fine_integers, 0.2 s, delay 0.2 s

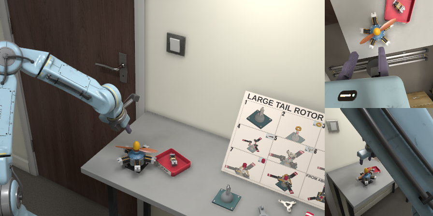R 540 -120 202, 46 -10 -88, 0 -99 11, 50. Camera -461 -842 1092, 73 42 -54, 51 -86 2
53991,-12033,20247,29451,339,7188,5043

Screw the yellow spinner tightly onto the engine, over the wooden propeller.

done
